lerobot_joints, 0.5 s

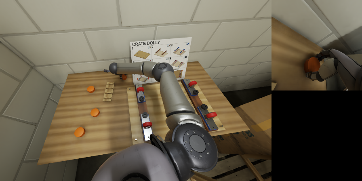R joints 88 25 72 72 -124 -76 102, 623 -131 18, -1 0 -100, 71 -70 0, 42, tips 13 11 105, 21 65 105, 5 65 105, -8 34 52. Torso joints 731. Base. Head -23 57. Camera 116 -28 591, 50 -21 -84, -39 -92 0
{"j1.pos": 88.1, "j2.pos": 25.2, "j3.pos": 71.7, "j4.pos": 72.4, "j5.pos": -123.9, "j6.pos": -76.3, "j7.pos": 102.4, "grip.pos": 52, "thumb_x.pos": 13.3, "thumb_y.pos": 10.8, "thumb_z.pos": 104.6, "index_x.pos": 20.5, "index_y.pos": 65.4, "index_z.pos": 105.2, "middle_x.pos": 5.1, "middle_y.pos": 65.0, "middle_z.pos": 105.0, "ring_x.pos": -8.4, "ring_y.pos": 34.2, "ring_z.pos": 52.2, "t1.pos": 731.5, "forward.pos": 0.0, "left.pos": 0.0, "turn_left.pos": 0.0, "pan.pos": -22.8, "tilt.pos": 57.3}

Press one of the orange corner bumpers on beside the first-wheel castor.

{"j1.pos": 94.6, "j2.pos": 27.7, "j3.pos": 74.1, "j4.pos": 76.9, "j5.pos": -120.3, "j6.pos": -81.5, "j7.pos": 99.8, "grip.pos": 34, "thumb_x.pos": 16.1, "thumb_y.pos": 46.5, "thumb_z.pos": 93.6, "index_x.pos": 18.2, "index_y.pos": 44.8, "index_z.pos": 100.3, "middle_x.pos": 5.1, "middle_y.pos": 45.3, "middle_z.pos": 98.2, "ring_x.pos": -8.4, "ring_y.pos": 34.1, "ring_z.pos": 49.9, "t1.pos": 733.4, "forward.pos": -0.1, "left.pos": -0.1, "turn_left.pos": 0.0, "pan.pos": -22.8, "tilt.pos": 57.3}
